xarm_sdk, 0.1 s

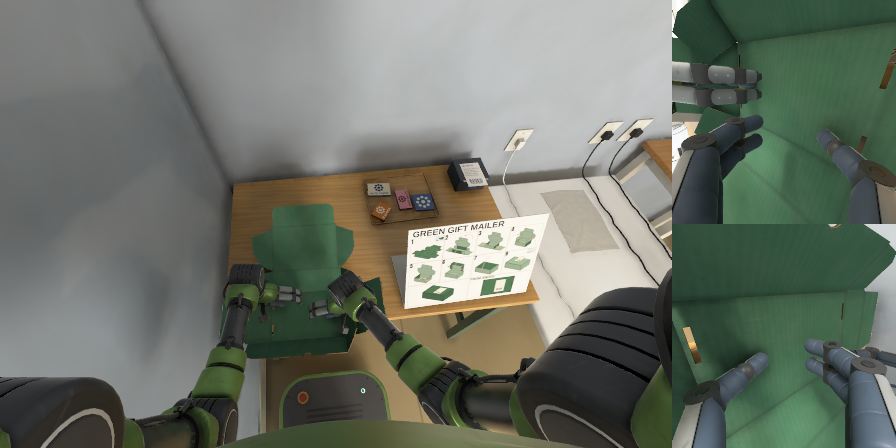R 356 11 31, 0 58 -82, 1 82 58, 39, tips 0 -26 144, 12 31 147, -12 31 147. L 402 105 56, -2 -62 -78, 3 78 -62, 59, tips 0 46 147, 12 -31 147, -12 -31 147. Base. Camera 97 -8 1023, 51 -5 -86, -10 -99 0
right.set_servo_cartesian([355.6, 11.4, 31.3, 144.6, -0.1, 179.6])
right.set_gripper_position(265)
right.move_thumb(0.0, -25.7, 144.1)
right.move_index(11.5, 30.7, 146.7)
right.move_middle(-11.5, 30.8, 146.7)
left.set_servo_cartesian([401.6, 104.9, 55.9, -141.6, 0.1, 178.1])
left.set_gripper_position(400)
left.move_thumb(0.0, 45.6, 146.8)
left.move_index(11.5, -30.8, 146.8)
left.move_middle(-11.5, -30.8, 146.8)
base.move(0.0, 0.0, 0.0)

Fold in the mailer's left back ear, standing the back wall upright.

right.set_servo_cartesian([355.2, 14.4, 22.4, 144.0, -0.1, 179.7])
right.set_gripper_position(395)
right.move_thumb(0.0, -45.2, 147.1)
right.move_index(11.5, 30.7, 147.0)
right.move_middle(-11.5, 31.1, 146.8)
left.set_servo_cartesian([400.5, 165.1, 64.7, -146.4, -0.1, 173.6])
left.set_gripper_position(335)
left.move_thumb(0.0, 34.3, 146.3)
left.move_index(11.5, -31.2, 146.9)
left.move_middle(-11.5, -31.2, 146.9)
base.move(0.0, 0.2, 0.0)
